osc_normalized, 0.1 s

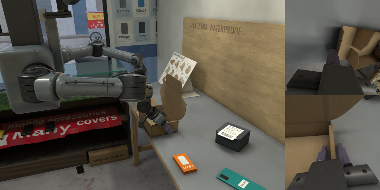R 603 -118 25, 60 -8 -79, 9 -98 16, 32. L 577 224 56, 0 -42 -91, 2 -91 42, 0. Base. Camera 207 -1049 637, 25 89 -37, 96 -28 -3

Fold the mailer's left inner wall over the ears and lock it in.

[0.000, 0.000, 0.000, 0.000, 0.000, 0.000, 0.32, 0.000, -0.029, -0.011, -0.039, -0.008, -0.003, 0.15, 0.000, 0.000, 0.000]
